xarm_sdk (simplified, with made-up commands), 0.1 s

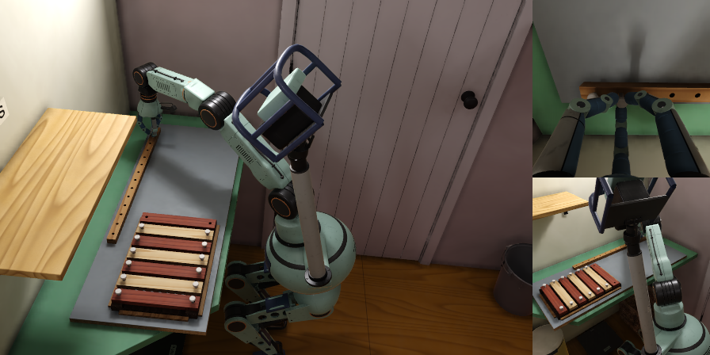R 497 -388 64, 0 0 -100, 58 81 0, 11, tips 0 -13 146, 12 7 146, -12 7 146. Base. Camera 182 1256 1262, -7 -76 -65, -100 3 6
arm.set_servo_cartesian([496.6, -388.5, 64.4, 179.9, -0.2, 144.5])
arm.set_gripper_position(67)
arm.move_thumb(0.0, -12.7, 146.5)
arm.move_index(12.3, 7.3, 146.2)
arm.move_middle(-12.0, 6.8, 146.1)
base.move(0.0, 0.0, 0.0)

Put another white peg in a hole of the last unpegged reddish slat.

arm.set_servo_cartesian([496.4, -386.2, 83.4, 179.9, -0.2, 144.5])
arm.set_gripper_position(0)
arm.move_thumb(0.0, -2.4, 141.7)
arm.move_index(-0.4, -0.7, 138.6)
arm.move_middle(0.0, -0.2, 139.1)
base.move(-0.2, 0.0, 0.0)
